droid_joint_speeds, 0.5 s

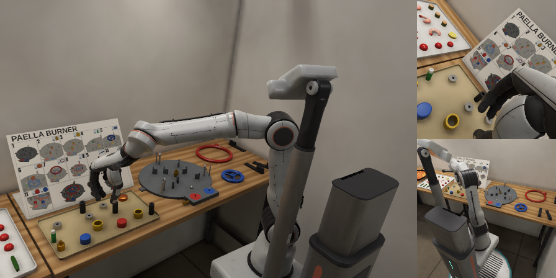R joints -55 6 99 -37 51 24, 441 478 111, 1 -1 -100, 87 50 0, 32, tips 21 40 177, 34 93 178, 9 93 178, -14 57 93, -30 56 84. Torso joints 301. Base. Camera -480 796 760, 72 -57 -39, -58 -81 12

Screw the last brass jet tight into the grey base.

[-0.20, 0.34, -0.43, 0.41, -0.03, -0.68, 0.76, 0.000, 0.000, 0.000, 0.000, 0.000, 0.000, 0.000, 0.000, 0.000, 0.000, 0.000, 0.000, 0.000, 0.000, 0.000, 0.000, 0.000, 0.000, 0.000]
